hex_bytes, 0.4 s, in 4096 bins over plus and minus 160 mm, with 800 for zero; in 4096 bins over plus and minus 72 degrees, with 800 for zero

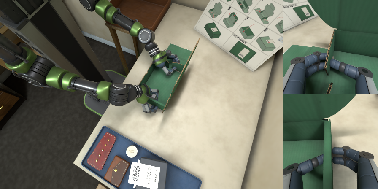R 18 692 209, 55 79 -28, -45 -1 -89, 8, tips 0 -14 125, 12 12 131, -12 11 128. L 137 684 418, 81 54 -22, -33 12 -94, 0, tips 0 5 124, 12 -8 131, -12 -8 129. Base. Camera 706, -8 93 37, 100 9 0

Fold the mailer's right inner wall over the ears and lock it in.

7D07FF841800800800E9C8007F37FF8008008008008008008007FE7FB800800800FF3800800800800800800800800800800800800
